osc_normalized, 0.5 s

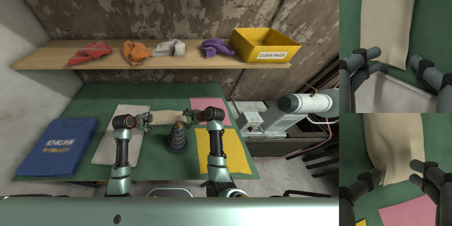R 548 -99 822, 44 45 -78, 89 -12 44, 40, tips 0 -29 146, 12 28 147, -12 28 146. L 529 122 812, 52 -36 -78, -85 -10 -52, 41, tips 0 30 146, 12 -28 146, -12 -28 146. Base. Head 0 52. Camera 128 0 1416, 62 0 -78, 0 -100 0

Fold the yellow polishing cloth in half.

[0.001, -0.148, 0.116, 0.000, 0.000, 0.000, 0.11, 0.000, -0.050, 0.002, 0.000, 0.051, -0.001, 0.000, 0.053, -0.001, -0.005, 0.148, 0.120, 0.000, 0.000, 0.000, 0.10, 0.000, 0.037, 0.001, 0.000, -0.049, 0.000, 0.000, -0.050, -0.001, 0.000, 0.000, 0.000, 0.000, 0.000]
